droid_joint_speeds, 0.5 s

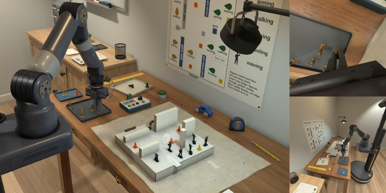R joints -33 63 84 -1 34 0, 456 253 42, -1 -1 -100, 55 -84 1, 10. Torso joints 566. Base. Camera -243 -1059 861, 54 71 -45, 80 -60 2

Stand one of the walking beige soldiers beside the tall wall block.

[0.00, -0.27, 0.06, 0.00, 0.21, 0.00, 0.93, 0.000, 0.000, 0.000, 0.000]
